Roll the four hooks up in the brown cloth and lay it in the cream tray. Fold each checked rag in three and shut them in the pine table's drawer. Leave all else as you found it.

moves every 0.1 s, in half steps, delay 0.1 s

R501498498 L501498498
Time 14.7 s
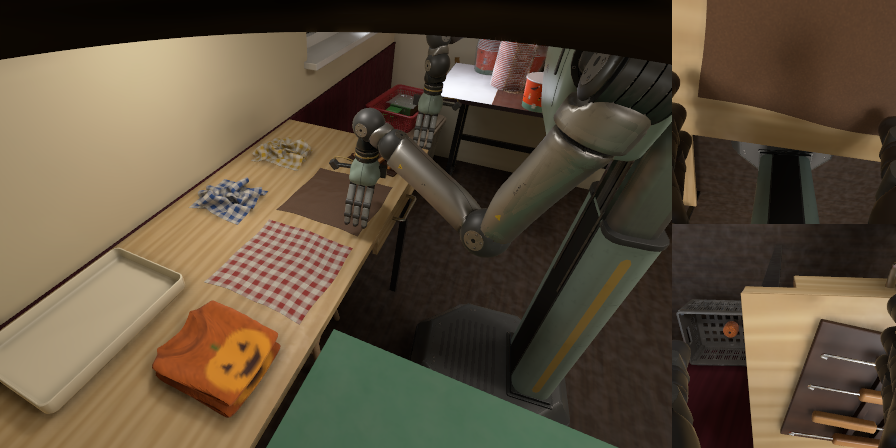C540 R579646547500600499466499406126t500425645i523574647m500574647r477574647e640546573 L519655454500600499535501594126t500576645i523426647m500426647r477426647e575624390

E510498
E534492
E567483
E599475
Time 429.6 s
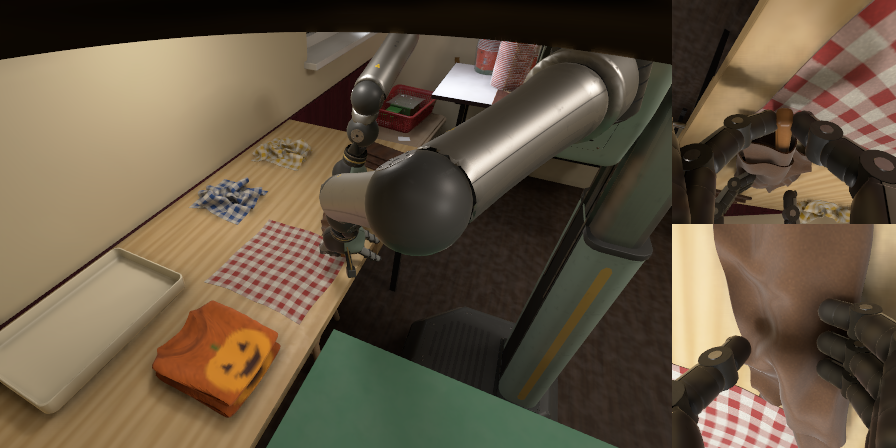C540 R504656457479598501597521491045t500468645i523531647m500530647r477530647e553544507 L504661413501589546400505492006t500513644i523416643m500489645r477413641e519553321

R503508501 L501500495
Ri500501500 L501500495
L501498495
L502498496
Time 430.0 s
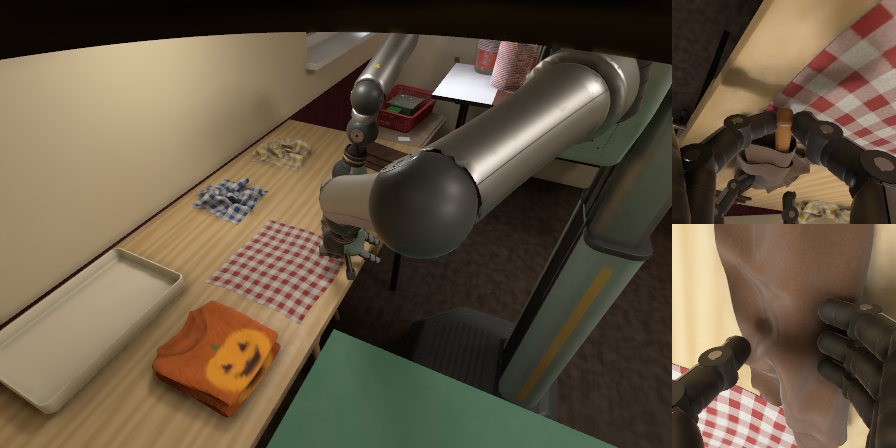C540 R504656457479598502597521491045t500468645i523531647m500531647r477531646e553544507 L504661412500589546400505492006t500513644i523416643m500489645r477413641e519552320

L502498496
L502498496
hold
hold
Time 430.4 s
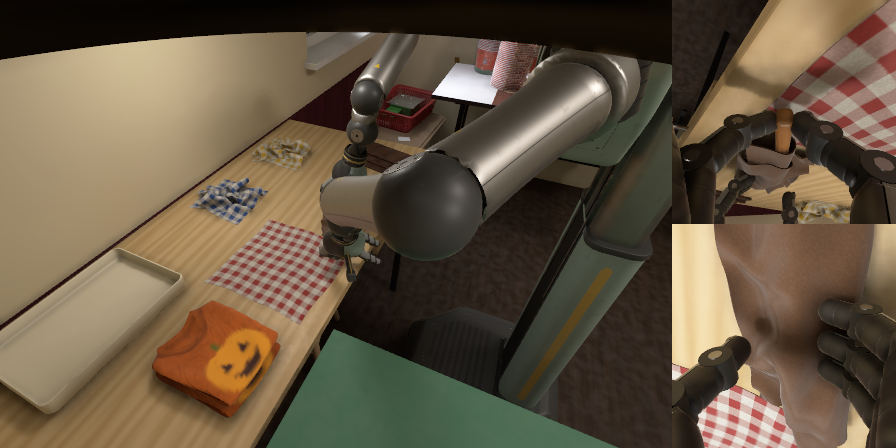C540 R504656457479598502597521491045t500468645i523531647m500531647r477531646e553544507 L504661411500589546400505492006t500513644i523416643m500489645r477413641e520552319

hold
R503506501i500500501 L498498501500504500500
Ri500500501 L494498501500510500500
R503504501i500499500 L490498503500512500500
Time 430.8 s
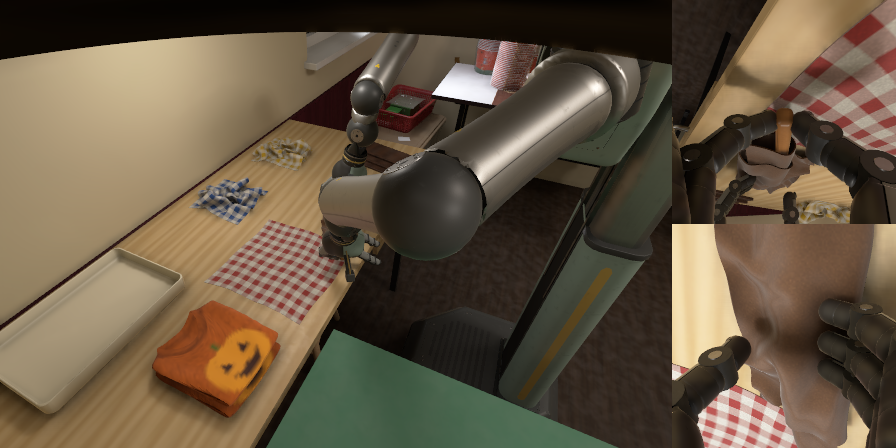C540 R504656457479598502597521491045t500468645i523531647m500531647r477531646e553544507 L504661411502589546400505494006t500513644i523416643m500489645r477413641e520552319

R504502500 L490498503500512500500
L490498503500512500500e488494514
L492498502500510500500e485494518
L492500502498510501500
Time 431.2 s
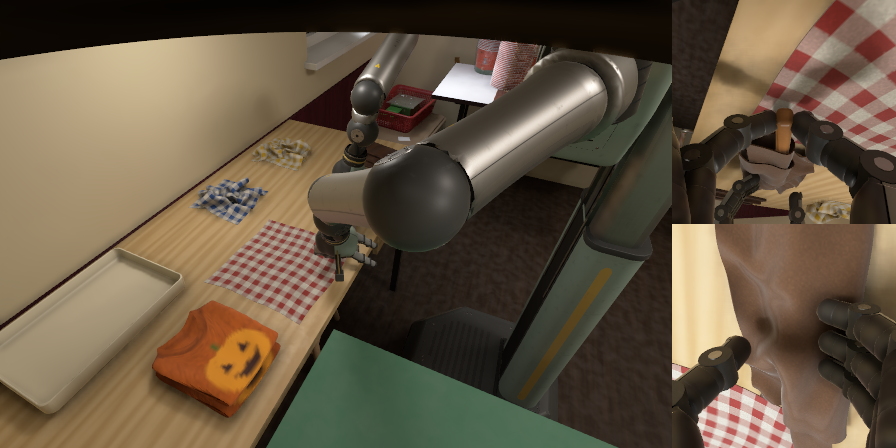C540 R504656457479598502597521491046t500468645i523530647m500531647r477531647e553544507 L501661411506589546400505503006t500513644i523416643m500489645r477413641e518552321

L495498503498510501500
R503504501m500503500r500503501 L498498504500508500500
L498498504
Rm500502500 L499498505
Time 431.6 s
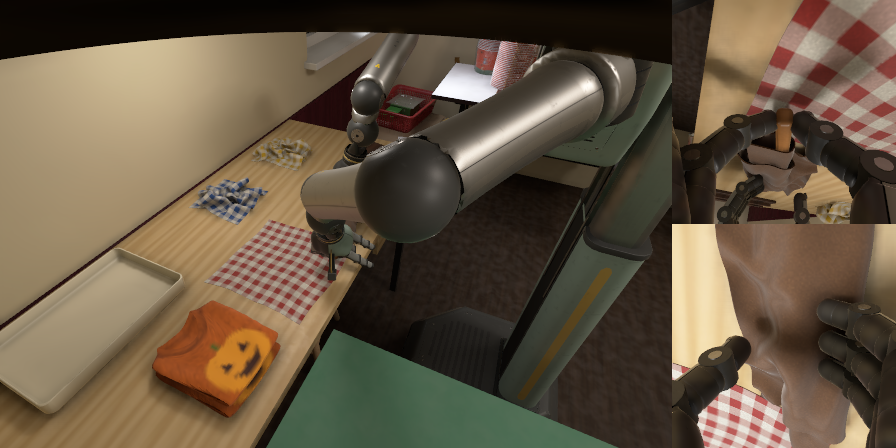C540 R504656457479598502597521491046t500468645i523530647m500531647r477531647e553544507 L500661412509589545401505509006t500513644i523416643m500489645r477413641e516551323

L500498507
Rr500503501 L502500508
L502500508
Rm500501501 L502498511
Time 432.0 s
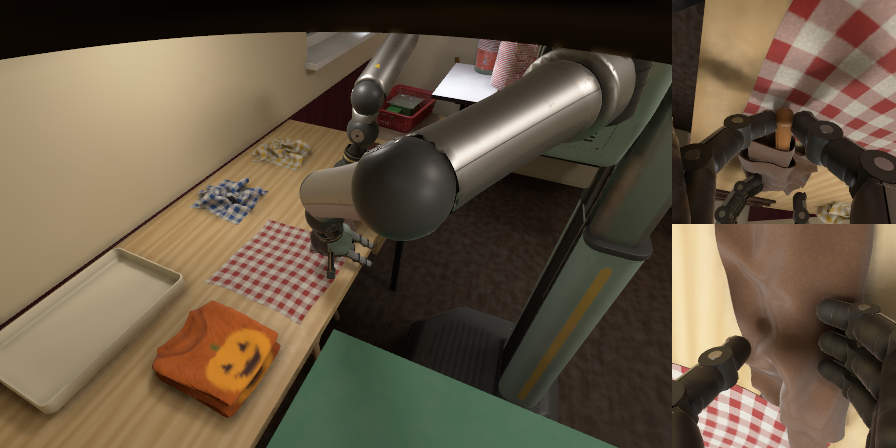C540 R504656457479598502597521491046t500468645i523530647m500532647r477531647e553544507 L500661413509589545401505509006t500513644i523416643m500489645r477413641e515551324

L503498512
Rr500503501 L503498512
L503498512
L505498513
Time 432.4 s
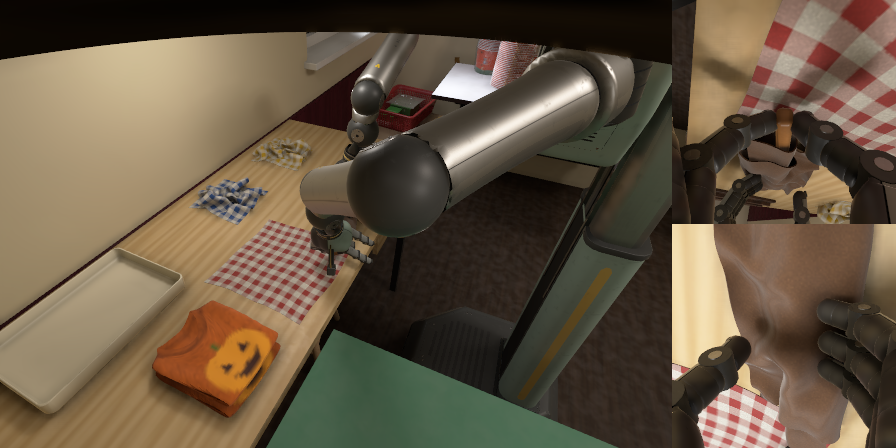C540 R504656457479598502597521491046t500468645i523530647m500531647r477531647e553544507 L500661416509589545401505509006t500513644i523416643m500489645r477413641e514551326

Rm500501500r500503501 L505500513
L504498514
L504498514
Rr500503501 L505498513
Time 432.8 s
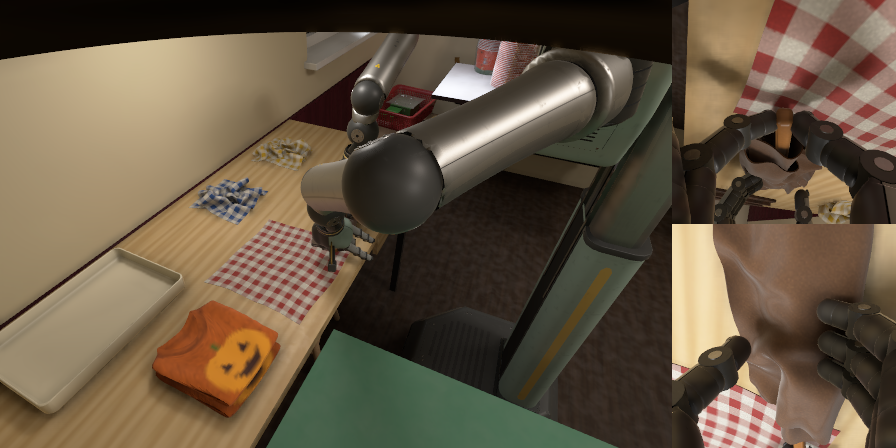C540 R504656457479598502597521491045t500468645i523530647m500531647r477531647e553544507 L500661418509589545401505509006t500513644i523416643m500489645r477413641e513552328

L505500513
L504500511
Rm500501500 L504498511
L504498511
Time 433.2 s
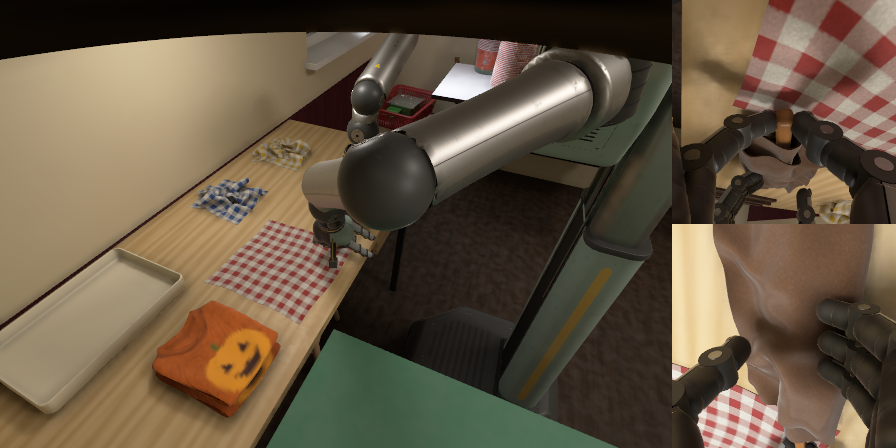C540 R504656457479598502597521491045t500468645i523530647m500531647r477530647e553544507 L501661421509589545401505509006t500513644i523416643m500489645r477413641e512552330

L503498510500502500500
L504498507
L504498507
Rm500500501
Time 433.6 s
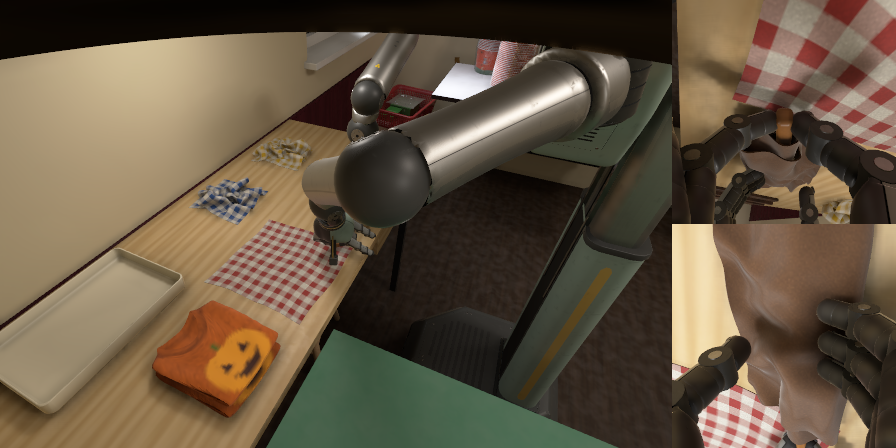C540 R504656457479598502597521491045t500468645i523530647m500531646r477530647e553544507 L501661423509589545401505510006t500513644i523416643m500489645r477413641e511553331

hold
hold
hold
Rm500501500
Rr500503500
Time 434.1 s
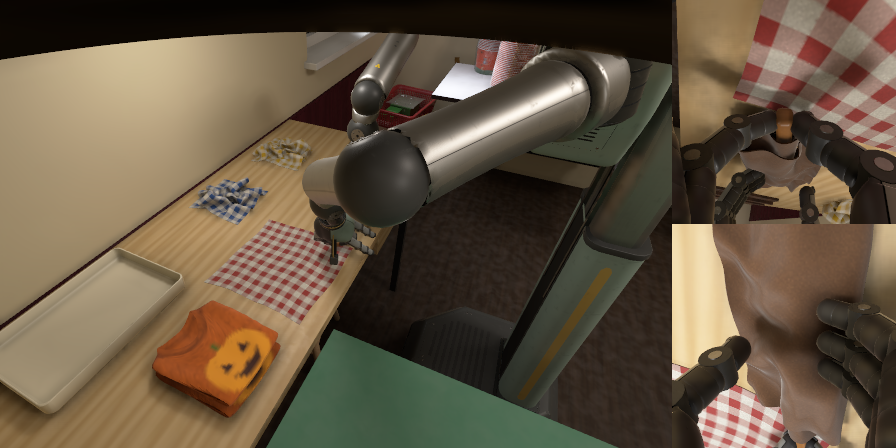C540 R504656457479598502597521491045t500468645i523530647m500530647r477531647e553544507 L501661423509589545401505510006t500513644i523416643m500489645r477413641e511553331

hold
hold
Rr500502500
hold
Ri500501500
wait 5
Rr500501501 L502500503
L501500506
L502498508
Ri500501500 L502498508
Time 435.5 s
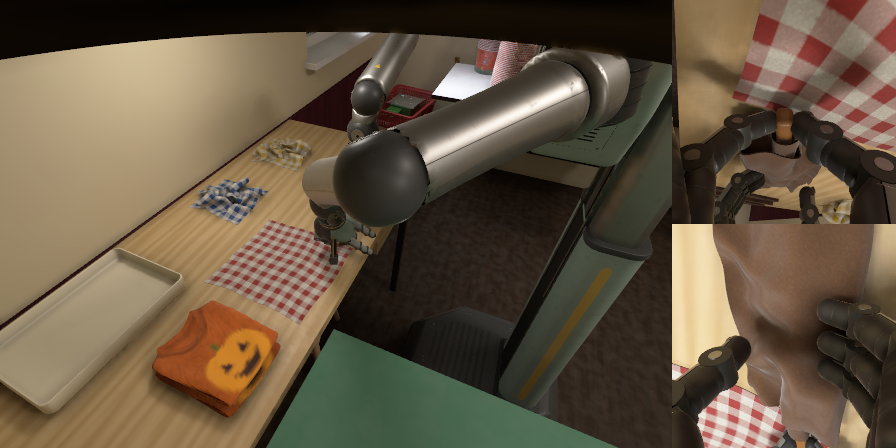C540 R504656457479598502597521491045t500468645i523530647m500530646r477531647e553544506 L501661423509589545401505510006t500513644i523416643m500489645r477413641e511553332

L503498510
L503498510
L503498510
L503498510
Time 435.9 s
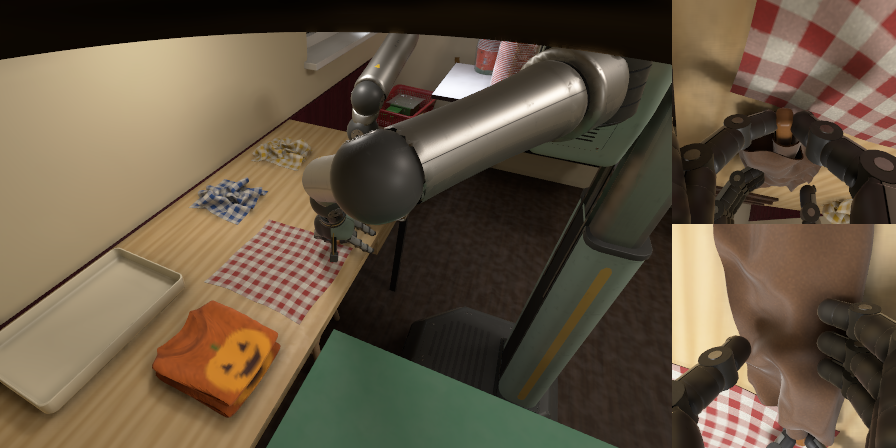C540 R504656457479598502597521491045t500468645i523530647m500530647r477531647e553544507 L501661425509589545401505510006t500513644i523416643m500489645r477413641e510553333

L504498511
L504500511
Ri500501500 L503500512
L503498512
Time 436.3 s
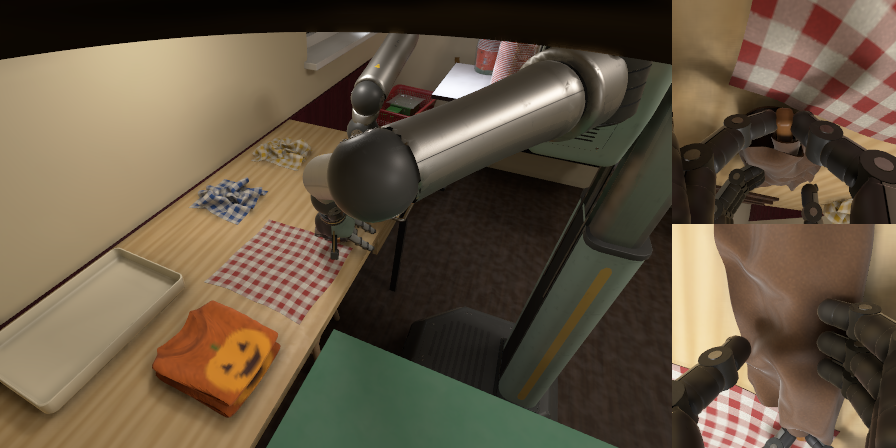C540 R504656457479598502597521491045t500468645i523530647m500530647r477531647e553544507 L502661427509589545401505510006t500513644i523416643m500489645r477413641e509554335

L504498511
L503498510500502500500
L503498510
L503498510
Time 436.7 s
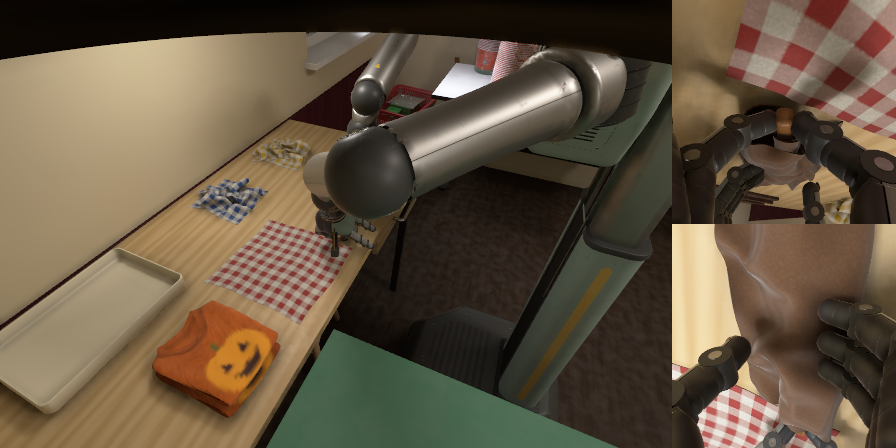C540 R504656457479598502597521491045t500468645i523531647m500530647r477531647e553544507 L502661430510589545401505511006t500513644i523416643m500489645r477413641e508554337

Rr500501500 L503500510
L503500510
L504500507
L503498505
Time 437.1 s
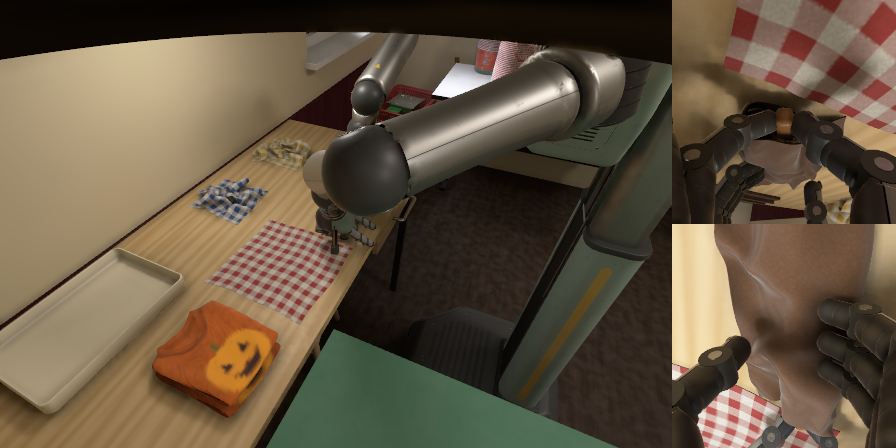C540 R504656457479598502597521491045t500468645i523531647m500530646r477530647e553544507 L502661431510589545401505511006t500513644i523416643m500489645r477413641e508555338

hold
hold
Rm500502501
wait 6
Lt500485493i500496497m500523488
Lt500487494m500520490
Lt500488495m500519491
Lt500492497m500514494r500496497
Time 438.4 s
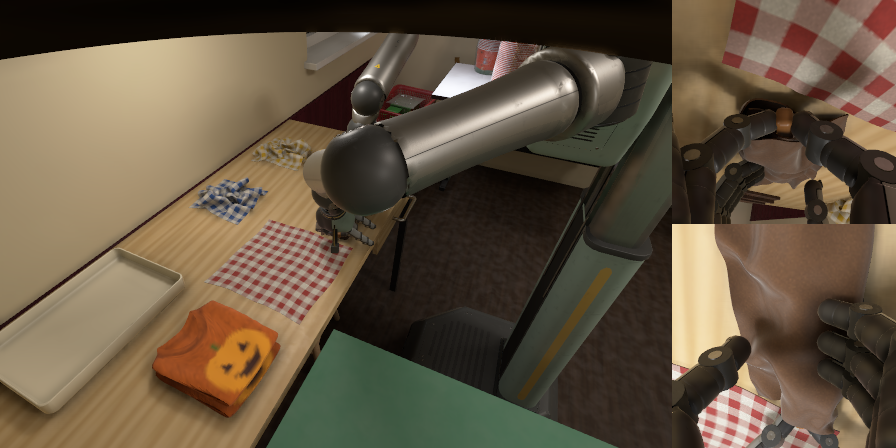C540 R504656457479598502597521491045t500468645i523531647m500530647r477531647e553544506 L502661432510589545401505511006t500513644i523416643m500489645r477413641e508555339

Lt500499500i500489493m500503499r500489492
Lt500507501i500484489m500493501
Lt500508501m500492501
Lt500508501m500492501
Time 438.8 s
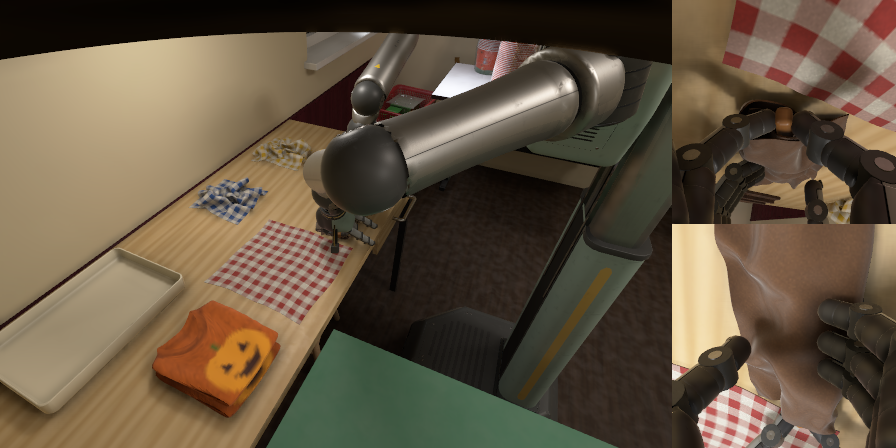C540 R504656457479598502597521491045t500468645i523531647m500530647r477531647e553544506 L502661432510589545401505511010t500514644i523410640m500487646r477406637e508555339

Lt500505501m500495501r500496496
Lt500502500i500496497r500496496
Lt500501500i500496496m500496500
L503498498t500501500i500496496r500493494
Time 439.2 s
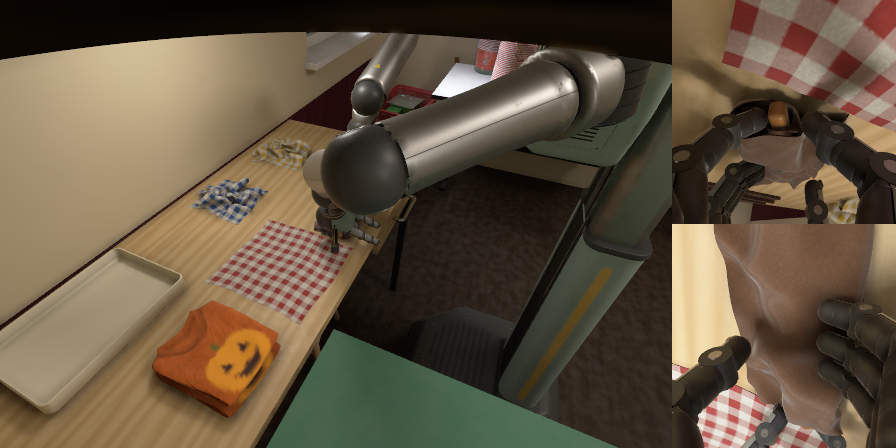C540 R504656457479598502597521491045t500468645i523531647m500530647r477531647e553544506 L502661432510589545401505511022t500521645i523402633m500481647r477402634e508555339

L503498494503500501500i500497497m500496500
L504498486504500500500t500502500m500496500
L506496483t500502500m500496500r500498498
Ri500500501 L508496482503500498500t500503500
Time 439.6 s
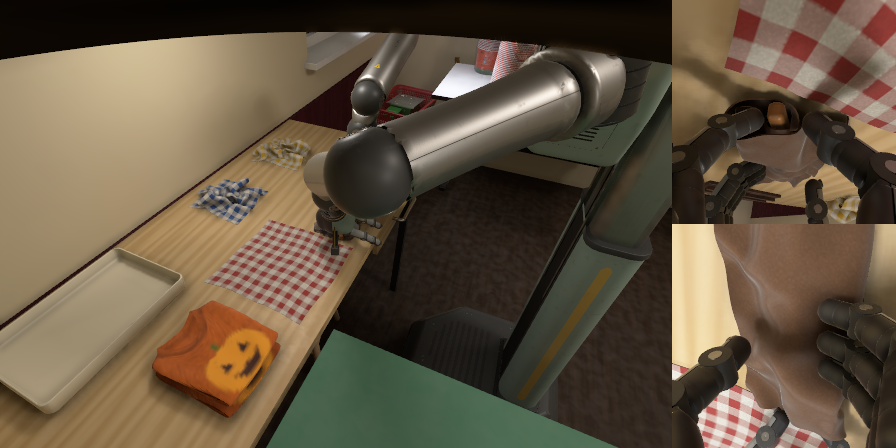C540 R504656457479598502597521491045t500468645i523531647m500530647r477531647e553544506 L502661430510588546401505511026t500522645i523398630m500478646r477397629e509555336

Ri500500501 L508496482m500499500
Ri500500501 L510496485504500500500t500503500m500499500
Ri500500499 L512496488t500503500r500498498
L514500492503500498500t500504500m500497500
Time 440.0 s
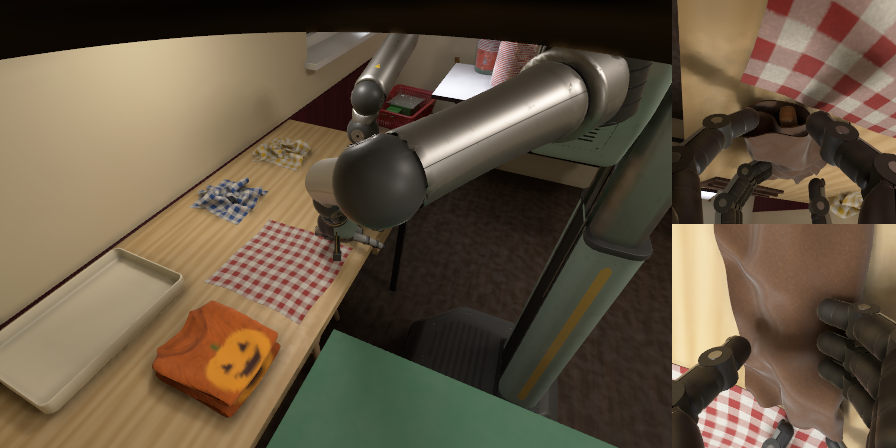C540 R504656457479598502597521491045t500468645i523530647m500530647r477531647e553544506 L504660426510587549401506511032t500525645i523398629m500475646r477399631e512554331

L514500496503500498500t500502500m500499500
Ri500501500m500503500 L518500499505498497500t500505500m500496500
L519500500504500495500t500502500m500499500e502500496
L516500500504500495500t500505500m500496500e500498500
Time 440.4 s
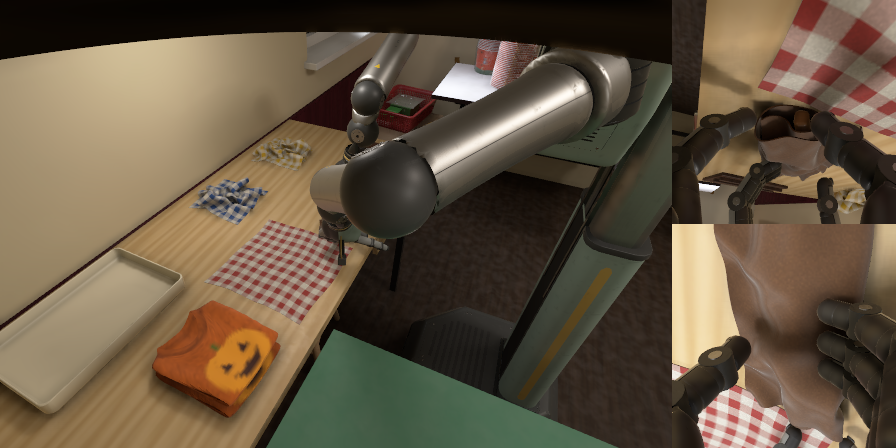C540 R504656457479598502597521491045t500468645i523530646m500530646r477531647e553544506 L507661425512585552401508511038t500529645i523398629m500473647r477399631e513555329

Rr500500501 L512500500503500498500t500504500m500496500
L507500500502500499500t500504500
hold
hold
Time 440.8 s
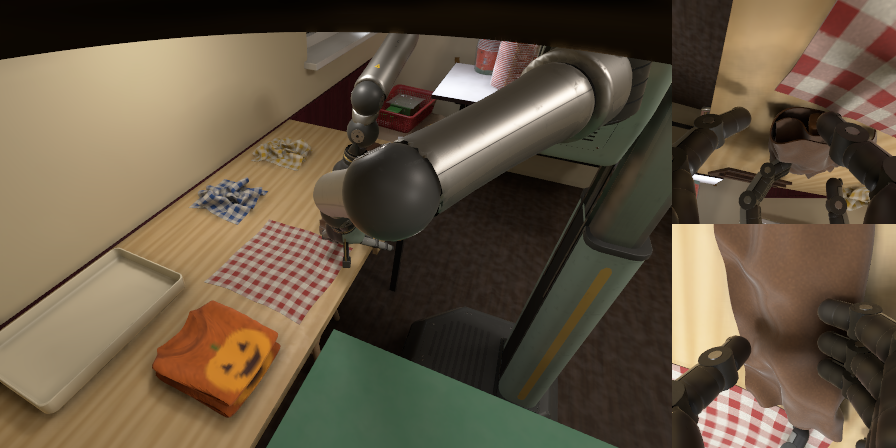C540 R504656457479598502597521491045t500468645i523531646m500531646r477530647e553544507 L509661425514584553401509511045t500532645i523398629m500469647r477399631e513555328

Rm500502501 L502498503
Rr500501500 L504498507
L505500509m500499500
L504500511
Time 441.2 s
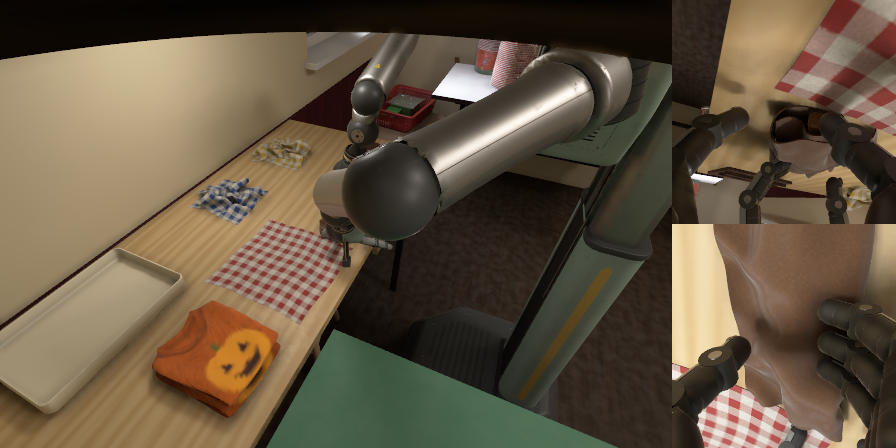C540 R504656457479598502597521491045t500468645i523531646m500531646r477530647e553544507 L509661426514584553401509511047t500533645i523398629m500468647r477399631e513555329

L504500514t500501500
L505498516
L505498513
L505500513
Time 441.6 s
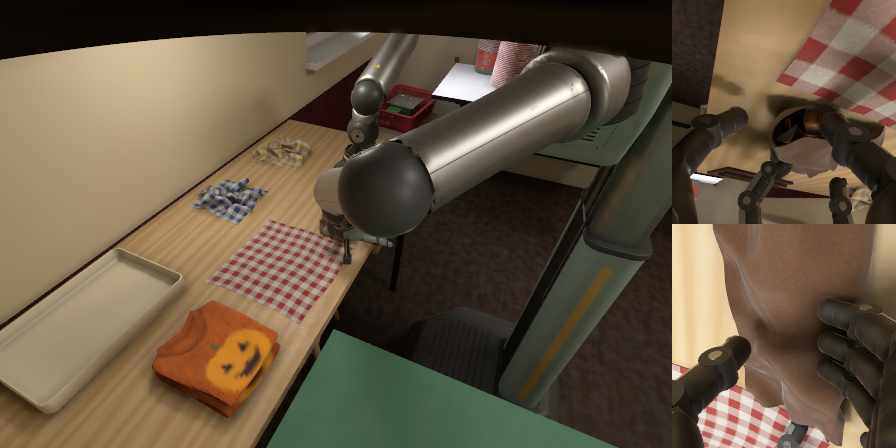C540 R504656457479598502597521491045t500468645i523531646m500531646r477530647e553544507 L510661429514584553401509511048t500534645i523398629m500468647r477399631e512556331

Rm500502501 L505500513
L503498512
L503498510
L502498508
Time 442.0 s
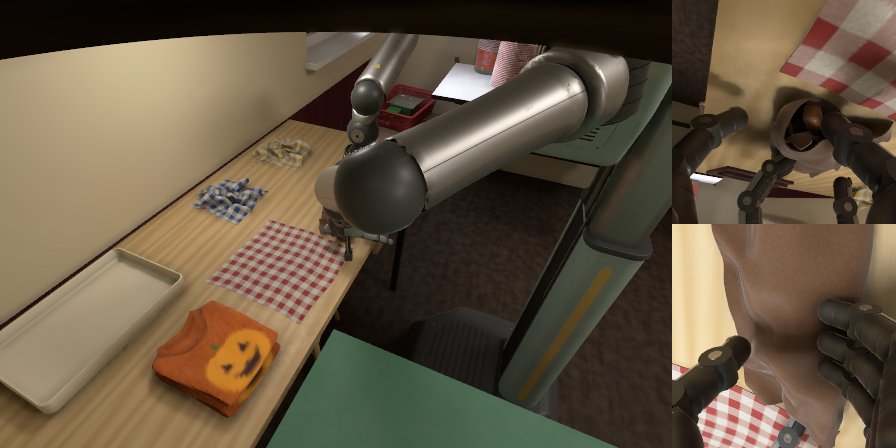C540 R504656457479598502597521491045t500468645i523531646m500530647r477530647e553544506 L510661431514584553401509511049t500535645i523398629m500468647r477399631e511556333

Rr500501500 L503498505
L503498501498500501500
L502498496496500500500
L501496490494500501500
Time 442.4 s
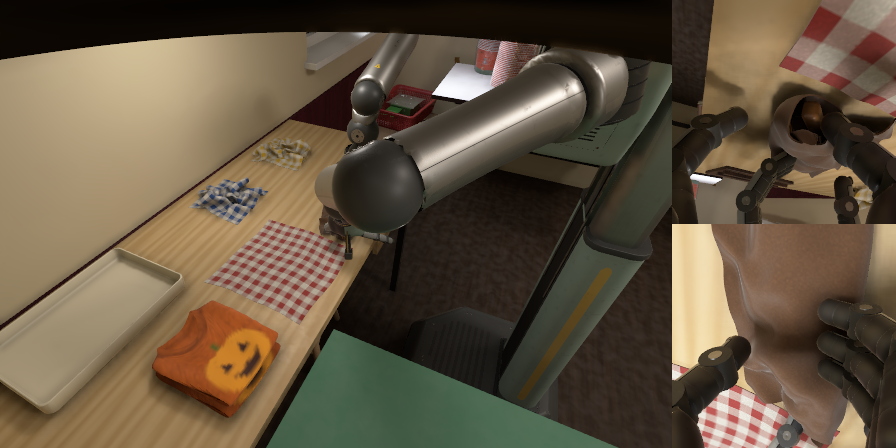C540 R504656457479598502597521491045t500468645i523531646m500530647r477531646e553544506 L510661432513584553401509511049t500535645i523398629m500468647r477399631e511556333

L498494485494500501500
L499492482494502501500
L499492482496502500500
L500494484494500501500
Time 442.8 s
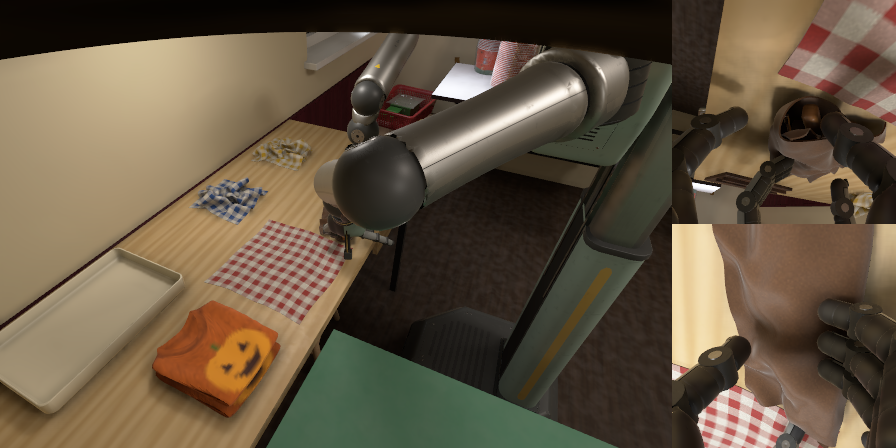C540 R504656457479598502597521491045t500468645i523531646m500530647r477531646e553544506 L510660429513586549401509511049t500535645i523398629m500468647r477399631e511555332

Rm500503501 L499494487494500501500
hold
hold
hold
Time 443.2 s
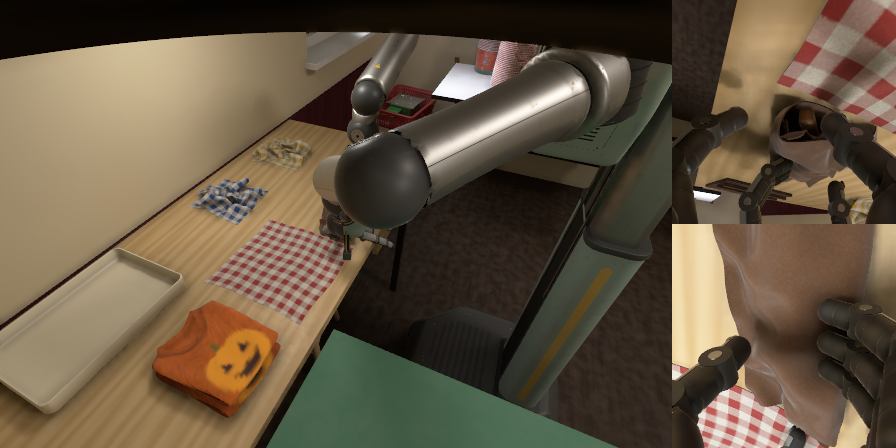C540 R504656457479598502597521491045t500468645i523531646m500531647r477531646e553544506 L509659426513588546401509511049t500535645i523398629m500468647r477399631e511553331

R504494502r500500501 L502490499
R504486502 L502482499
R502478503m500501500 L501474497
R505474504m500499500r500499500 L501470497
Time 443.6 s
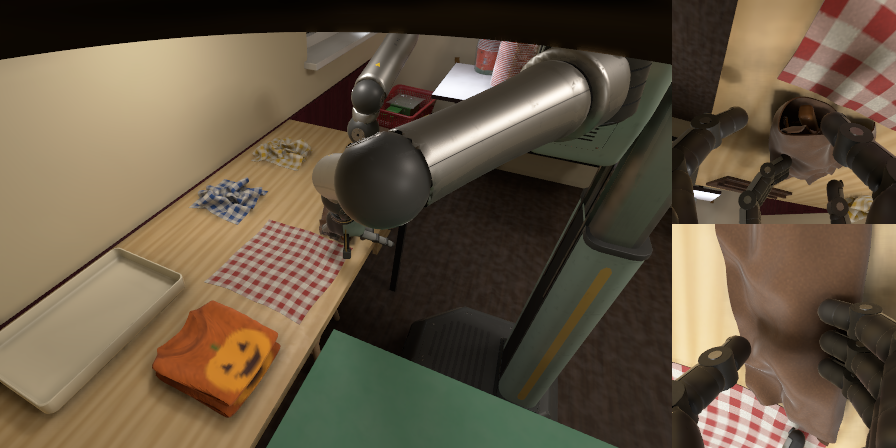C540 R504655457479598502597521491047t500468645i523531646m500533647r477531647e553543507 L509658425513588546401509511049t500535645i523398629m500468647r477399631e512553331

R508474505m500498499 L502474499
R506474506e502476503 L503480501t500501500m500498500
R504476511500504500500r500500499e504480507 L500484504494500501500t500502500m500497500e491488512
R508476518499508498500t500499500 L500486507490500503500t500501500m500498500e483484526
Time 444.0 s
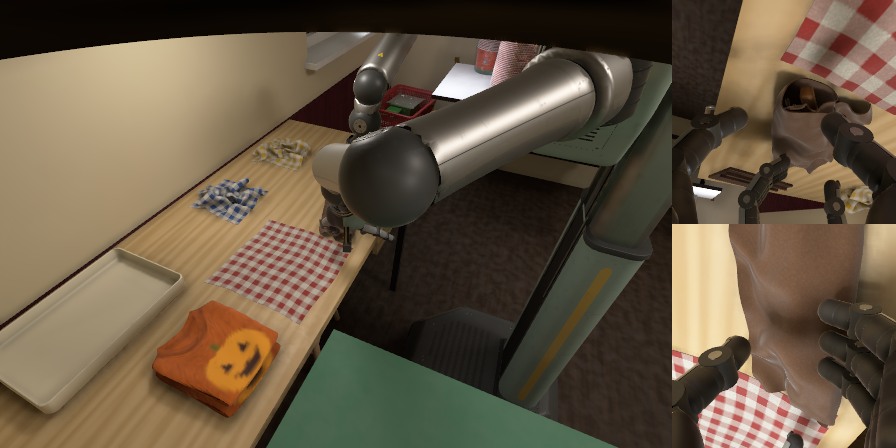C540 R505650458478598502597522491046t500468645i523531646m500531647r477531647e554538509 L509652425513588546401509511049t500535645i523398629m500468647r477399631e513551329

R513478530499512498500 L498490513489502504500t500504500m500496500
R519478540499512498500r500501500 L497492518487502505500t500502500m500499500
R522476550499512498500 L494490522487502505500t500505500m500495500
R523476558498510497500m500501500 L493492523489500504500t500502500m500499500
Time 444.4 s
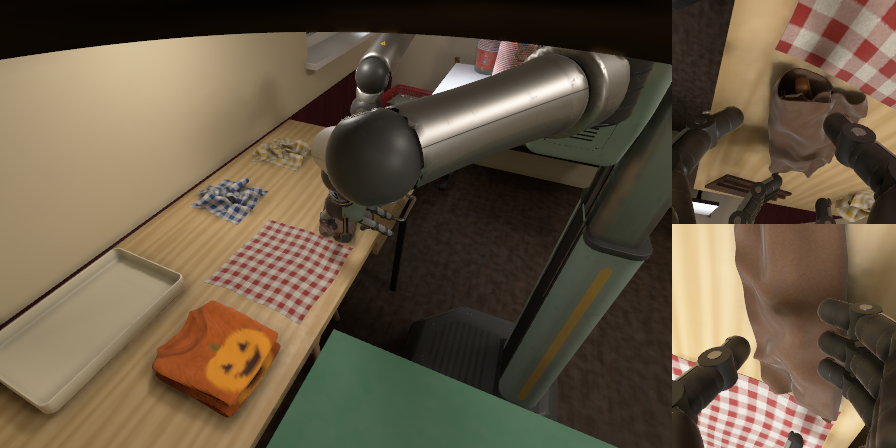C540 R507645464479598503596521483046t500467645i523531646m500531647r477531646e556535514 L508650427511592539401507511055t500537645i523398629m500464646r477399631e509548335

R527478565500510496500 L493494523489500504500t500505500m500495500
R529478569501512497500t500499500i500501500r500501500 L494494525487500505500t500501500m500499500
R528476572499512498500 L495492524487502505500t500505500m500495500
R530478575499510498500e538480552 L494494522489502504500t500502500m500499500
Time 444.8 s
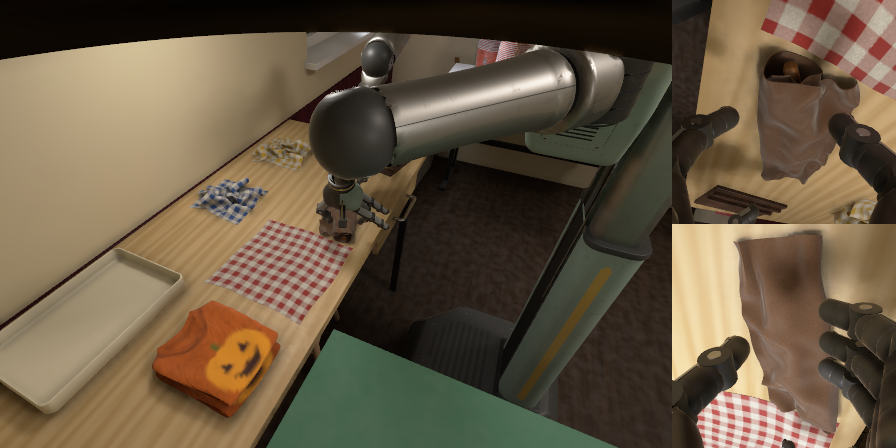C540 R512640478482598504595519475047t500467645i523531646m500531647r477531647e562531526 L506649432508595530401505511061t500540645i523398629m500461646r477399631e504546345

R531478577501510497500e542476552 L495494519489500504500t500505500m500495500
R532480574500512496500t500499500i500501500m500501500r500501500e543482549 L496494516489500504500t500505500m500495500
R531480572498512497500
R527482570499510498500i500501500
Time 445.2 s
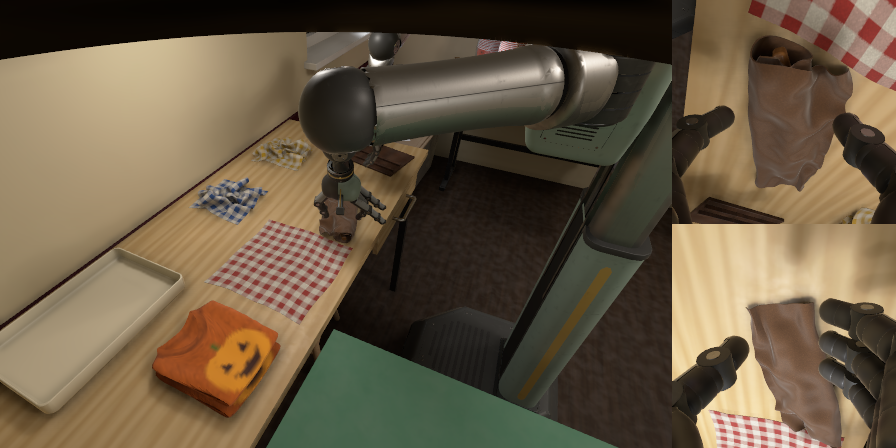C540 R518636495484599505593517467047t500467645i523531646m500532647r477532647e572526538 L504648436505598522401503511069t500544645i523398629m500457647r477399631e501544355

R526482564501510497500 Lt500502500
R524484556501512497500
R521486548501512497500 L502498499
R517488541499510498500
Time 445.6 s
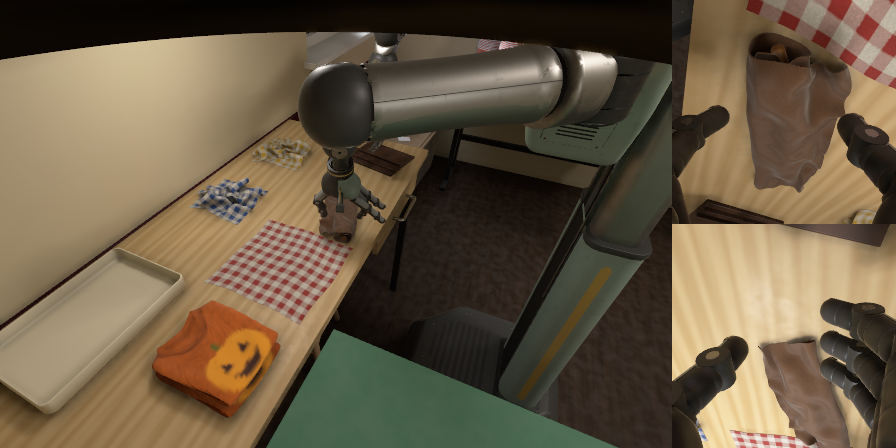C540 R523632508486599506590515459048t500466645i523532646m500532647r477532646e581524547 L504648436505598521401502512074t500547645i523398629m500455647r477399631e501544356

R510492522499506498500
hold
R502498499
hold
